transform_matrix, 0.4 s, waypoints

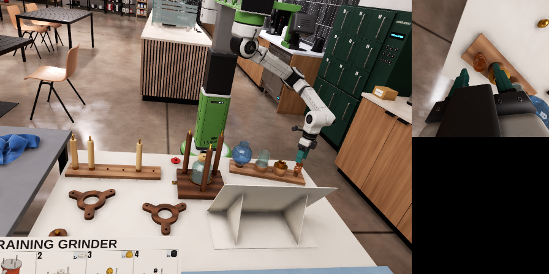R 586 346 129, 0 0 -100, 65 -76 0, 58. Base. Camera 1695 -423 818, -86 20 -47, 14 98 15
matrix: 0.758 0.652 0.003 0.586 0.652 -0.758 0.001 0.346 0.003 0.001 -1.000 0.129; gripper: 0.058
base: 0.000 0.000 0.000

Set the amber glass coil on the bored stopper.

matrix: 0.758 0.652 0.003 0.587 0.652 -0.758 0.002 0.348 0.004 0.000 -1.000 0.096
